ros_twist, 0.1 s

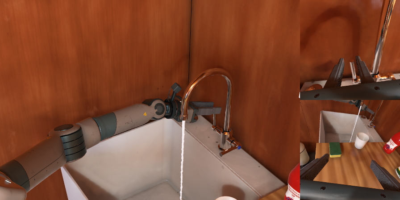R 567 -105 175, 31 73 -60, 94 -32 10, 128. L 994 515 91, 95 -7 -29, -4 -99 11, 36. Camera 20 -638 1122, 43 71 -55, 85 -53 -1

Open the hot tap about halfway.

right_twist: {linear: {x: -0.001, y: -0.005, z: 0.000}, angular: {x: 0.00, y: 0.00, z: 0.00}}
right_gripper: {position: 0.128}
left_twist: {linear: {x: -0.003, y: -0.005, z: -0.006}, angular: {x: 0.00, y: 0.00, z: 0.00}}
left_gripper: {position: 0.036}
